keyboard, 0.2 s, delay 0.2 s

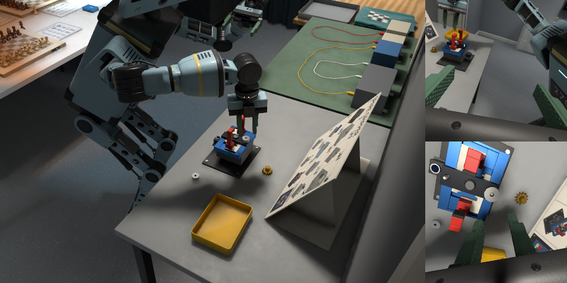R 109 711 868, 7 100 -5, 100 -6 7, 33. L 102 609 1364, -43 21 -88, -90 -4 44, 110. Base. Camera 870, 0 66 75, 100 0 0

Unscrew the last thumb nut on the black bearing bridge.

R> a1 f22 w4 i1 e2
